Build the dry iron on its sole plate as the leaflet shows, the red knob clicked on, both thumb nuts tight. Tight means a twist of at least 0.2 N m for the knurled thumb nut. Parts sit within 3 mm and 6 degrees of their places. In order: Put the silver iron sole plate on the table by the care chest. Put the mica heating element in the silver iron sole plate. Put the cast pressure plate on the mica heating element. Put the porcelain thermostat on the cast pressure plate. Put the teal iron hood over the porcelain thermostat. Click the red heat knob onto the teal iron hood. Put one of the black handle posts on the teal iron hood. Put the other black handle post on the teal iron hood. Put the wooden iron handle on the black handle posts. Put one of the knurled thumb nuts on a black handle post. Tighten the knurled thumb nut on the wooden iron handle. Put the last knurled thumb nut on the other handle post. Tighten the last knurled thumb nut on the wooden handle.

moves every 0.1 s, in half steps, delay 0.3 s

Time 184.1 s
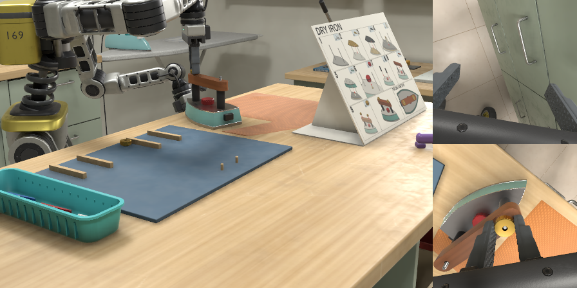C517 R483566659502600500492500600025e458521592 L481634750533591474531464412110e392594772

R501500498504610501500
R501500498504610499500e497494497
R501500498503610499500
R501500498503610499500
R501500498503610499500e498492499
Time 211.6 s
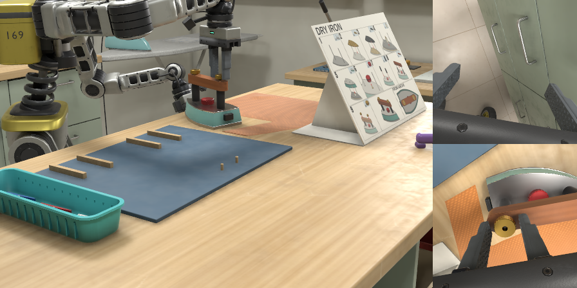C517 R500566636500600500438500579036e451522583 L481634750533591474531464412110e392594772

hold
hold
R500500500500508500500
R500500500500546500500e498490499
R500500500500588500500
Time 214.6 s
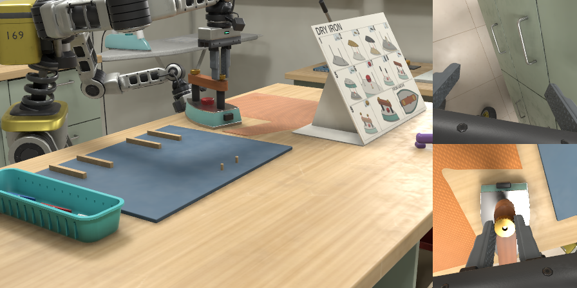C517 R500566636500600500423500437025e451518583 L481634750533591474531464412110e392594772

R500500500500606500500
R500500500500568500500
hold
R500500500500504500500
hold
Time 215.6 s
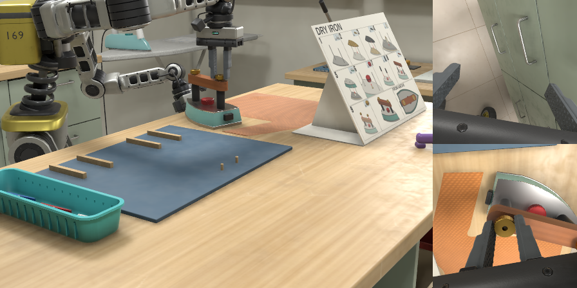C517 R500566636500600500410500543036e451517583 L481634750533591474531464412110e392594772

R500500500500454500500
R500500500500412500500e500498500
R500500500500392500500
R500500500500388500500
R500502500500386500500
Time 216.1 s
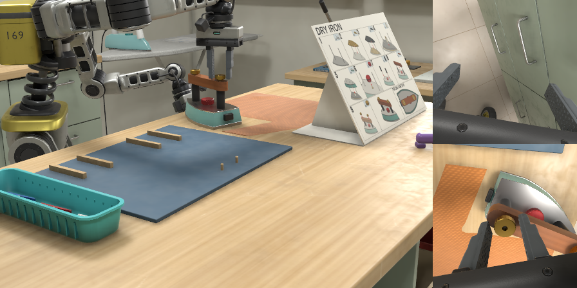C517 R500566636500600500402500522036e451517583 L481634750533591474531464412110e392594772

R500500500500386500500e500502500
R500500500500386500500
R500500500500386500500
R500500500500386500500e500502500
R500500500500386500500
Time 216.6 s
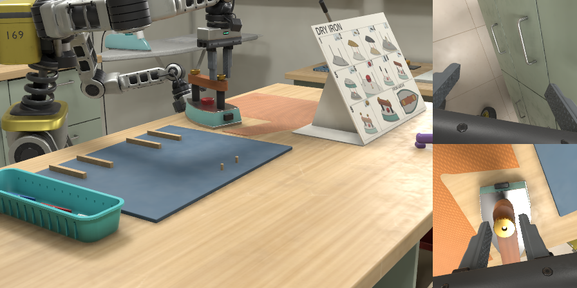C517 R500566636500600500431500428036e451518583 L481634750533591474531464412110e392594772

R500500500500386500500
R500500500500388500500e500502500
R500500500500388500500
R500500500500386500500
R500500500500386500500e500498500
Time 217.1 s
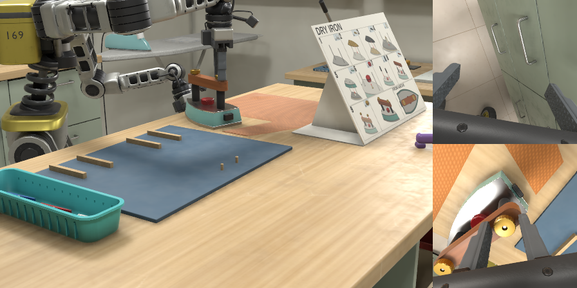C517 R500566636500600500528500404036e451519583 L481634750533591474531464412110e392594772

R500500500500386500500
R500500500500386500500
R500500500500386500500
R500500500500386500500
R500500500501386498500e500500500
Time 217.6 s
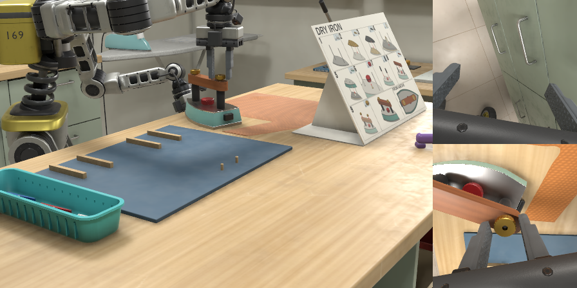C517 R500566636500600500597500475036e451519583 L481634750533591474531464412110e392594772

R500500500501388498500
R500500500500388500500
R500500500500386500500e500500500
R500500500500386500500
R500500500501386498500
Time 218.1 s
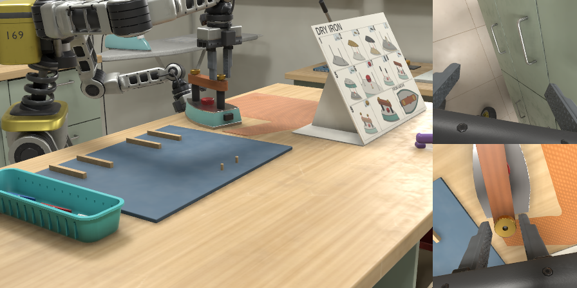C517 R500566636500600501571500570036e451520583 L481634750533591474531464412110e392594772

R500500500501386498500
R500500500500386500500e500500500
R500500500500394500500
R500500500500434500500
R500500500500474500500
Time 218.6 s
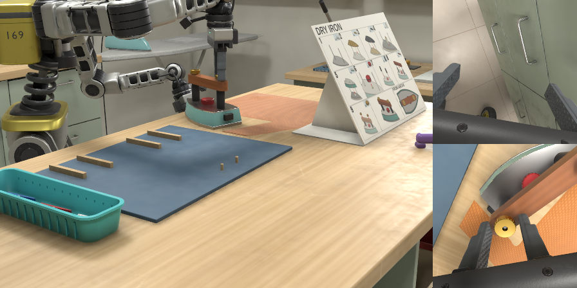C517 R500566636500600501475499597036e451522583 L481634750533591474531464412110e392594772

hold
hold
R500500500500502500464
hold
hold
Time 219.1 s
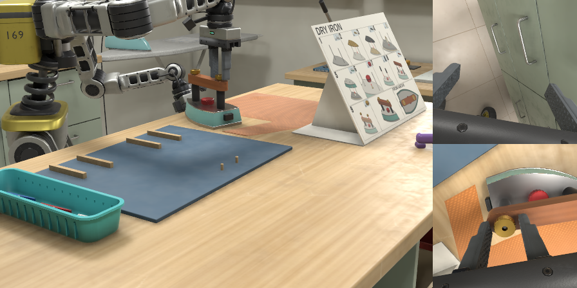C517 R500566636500600500438500579036e451522583 L481634750533591474531464412110e392594772

hold
R500500500500508500500
R500500500500546500500
R500500500500588500500e498492499
R500500500500608500500
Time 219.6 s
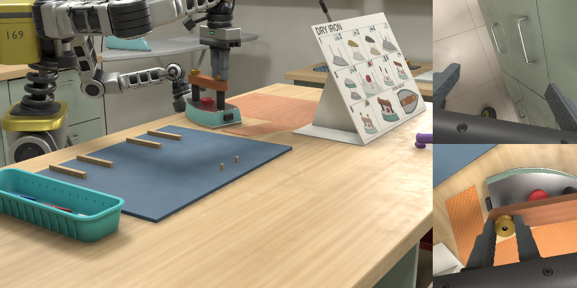C517 R500566636500600500439500579024e451522583 L481634750533591474531464412110e392594772

R500500500500612500500
R500500500500614500500
R500500500500614500500
R500500500500614500500e500496500
R500500500499614502500
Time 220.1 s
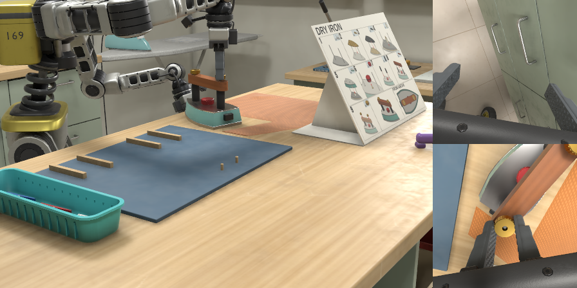C517 R500566636500600500518500598024e451521583 L481634750533591474531464412110e392594772

R500500500499614502500
R500500500500614500500e498492499
R500500500500614500500
R500500500500614500500
R500500500500614500500
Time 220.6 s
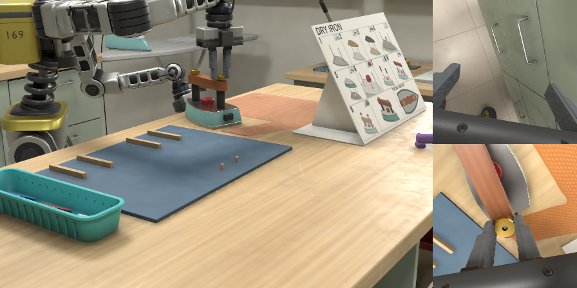C517 R500566636500600500594500534024e451521583 L481634750533591474531464412110e392594772

R500500500499614502500
R500500500499614502500e498492499
R500500500500614500500
R500500500500614500500
R500500500500614500500
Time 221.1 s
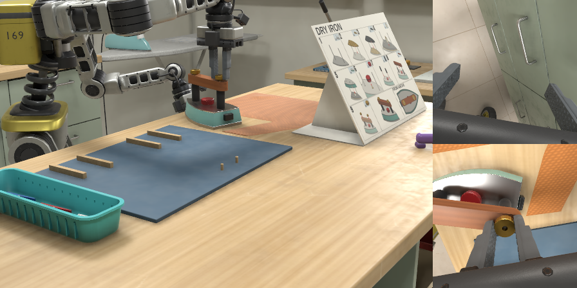C517 R500566636500600500577500436024e451520583 L481634750533591474531464412110e392594772

R500500500500614500500
R500500500500614500500e500496500
R500500500500614500500
R500500500500612500500e498492499
R500500500500612500500
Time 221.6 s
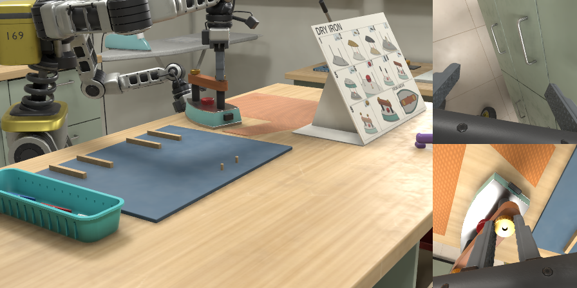C517 R500566636500600500484500401024e451519583 L481634750533591474531464412110e392594772

R500500500500614500500
R500500500500614500500
R500500500500614500500e498492499
R500500500500614500500
R500500500500606500500
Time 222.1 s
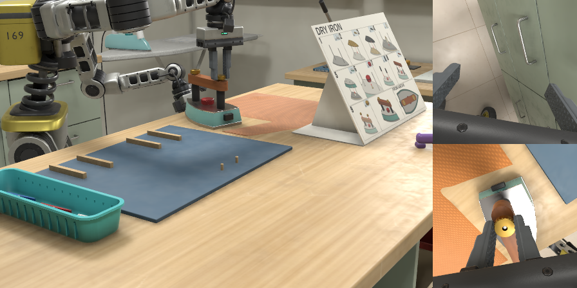C517 R500566636500600500407500464024e451518583 L481634750533591474531464412110e392594772

R500500500500568500500
R500500500500526500500
hold
hold
R500500500500500500512
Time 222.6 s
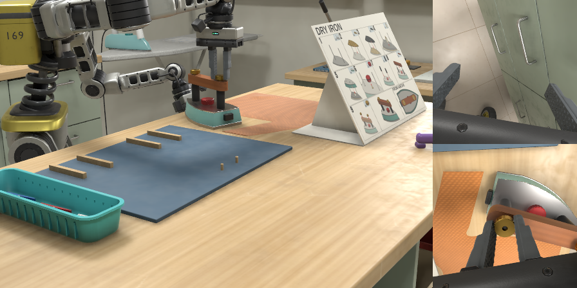C517 R500566636500600500410500543024e451517583 L481634750533591474531464412110e392594772

hold
hold
hold
R500500500500492500500
R500500500500454500500
R500500500500412500500e500500500
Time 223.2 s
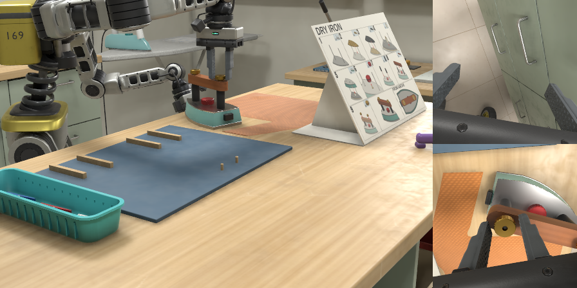C517 R500566636500600500410500544036e451517583 L481634750533591474531464412110e392594772

R500500500500390500500
R500500500500386500500
R500500500500386500500e500500500
R500500500500388500500
R500500500500388500500
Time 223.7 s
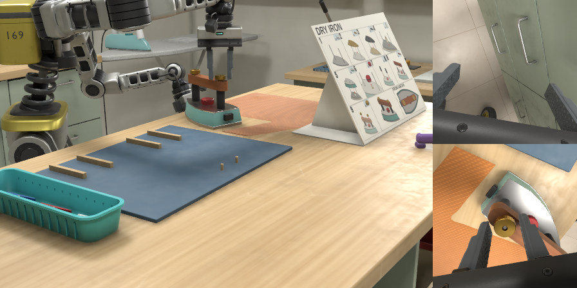C517 R500566636500600500400500492036e451518583 L481634750533591474531464412110e392594772

R500500500500386500500
R500500500500386500500
R500500500500386500500e500500500
R500500500500386500500
R500500500500386500500
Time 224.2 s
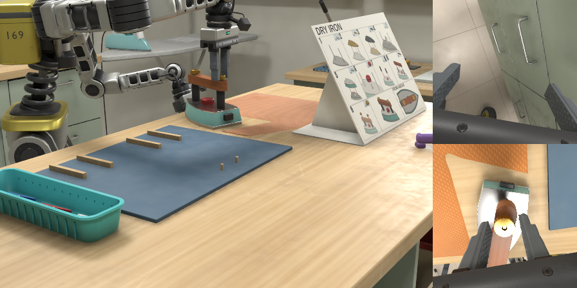C517 R500566636500600500456500410036e451519583 L481634750533591474531464412110e392594772

R500500500500386500500e500500500
R500500500500386500500
R500500500500386500500
R500500500500386500500
R500500500500388500500e500500500
